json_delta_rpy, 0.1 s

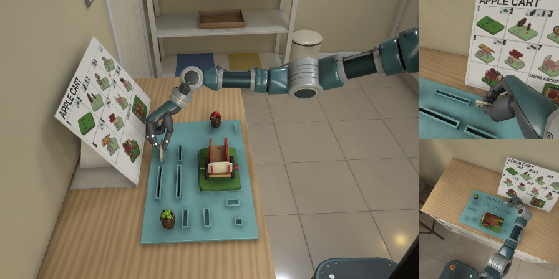R 759 -200 54, -1 53 -85, 100 2 0, 1, tips 15 36 124, 24 51 126, 6 53 125, -10 40 63, -21 39 56. Base. Camera 599 548 750, 1 -74 -67, -100 0 -2

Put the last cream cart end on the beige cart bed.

{"arm": {"position": {"x": -6.9, "y": 1.1, "z": 8.8}, "rotation": {"roll": 0.1, "pitch": -0.1, "yaw": -2.8}, "grip": 0.00, "little": {"little_x": -0.2, "little_y": -0.1, "little_z": -0.9}}}
